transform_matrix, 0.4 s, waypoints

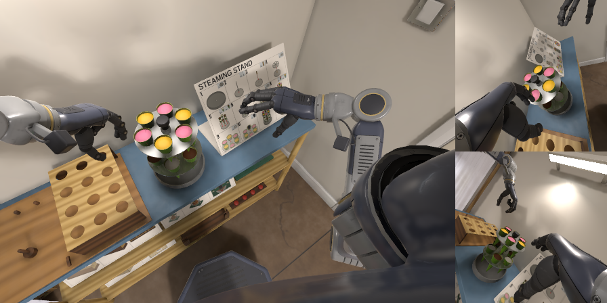R 410 -230 313, 35 45 -82, 50 65 57, 96, tips 15 -12 123, 21 106 124, 4 106 125, -13 107 122, -28 104 102. L 447 134 338, 0 0 -100, -74 67 0, 48, tips 16 -15 124, 23 -78 125, 6 -78 125, -10 -40 66, -21 -40 59. Base. Camera 98 -24 734, 51 -19 -84, -34 -94 0
right matrix: -0.791 0.502 0.350 0.410 0.612 0.648 0.453 -0.230 0.000 0.573 -0.820 0.313; gripper: 0.096; thumb: 0.015 -0.012 0.123; index: 0.021 0.106 0.124; middle: 0.004 0.106 0.125; ring: -0.013 0.107 0.122; little: -0.028 0.104 0.102
left matrix: -0.673 -0.739 0.002 0.447 -0.739 0.673 0.000 0.134 -0.001 -0.001 -1.000 0.338; gripper: 0.048; thumb: 0.016 -0.015 0.124; index: 0.023 -0.078 0.125; middle: 0.006 -0.078 0.125; ring: -0.010 -0.040 0.066; little: -0.021 -0.040 0.059
base: 0.000 0.000 0.000

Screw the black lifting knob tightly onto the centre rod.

done
